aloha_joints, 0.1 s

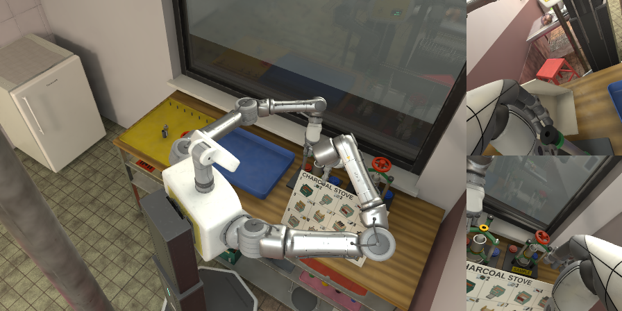R joints 82 66 -40 117 -103 101 -117, 533 -179 1254, 0 0 -100, 100 0 0, 104, tips 9 -10 133, 25 112 135, 6 113 135, -11 113 131. L joints 82 32 -63 55 120 -97 -94, 697 101 1039, 0 -1 -100, 72 70 -1, 23, tips 15 -29 134, 26 -70 136, 7 -68 135, -11 -47 60. Torso joints 774. Base. Camera -335 -732 2407, 39 55 -74, 81 -58 -1
[1.429, 0.554, -1.107, 0.965, 2.098, -1.699, -1.636, 0.23, 0.015, -0.029, 0.134, 0.026, -0.070, 0.136, 0.007, -0.068, 0.135, -0.011, -0.047, 0.060, 1.430, 1.153, -0.704, 2.034, -1.806, 1.760, -2.035, 1.00, 0.009, -0.010, 0.133, 0.025, 0.112, 0.135, 0.006, 0.113, 0.135, -0.011, 0.113, 0.131, 0.774, 0.000, 0.000, 0.000]

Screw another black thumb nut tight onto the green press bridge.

[1.441, 0.520, -1.106, 0.914, 2.077, -1.760, -1.700, 0.33, 0.014, -0.025, 0.133, 0.025, -0.075, 0.135, 0.006, -0.075, 0.134, -0.011, -0.045, 0.066, 1.431, 1.151, -0.704, 2.034, -1.804, 1.761, -2.033, 1.00, 0.009, -0.010, 0.133, 0.025, 0.112, 0.135, 0.007, 0.113, 0.135, -0.011, 0.113, 0.131, 0.774, 0.000, 0.000, 0.000]
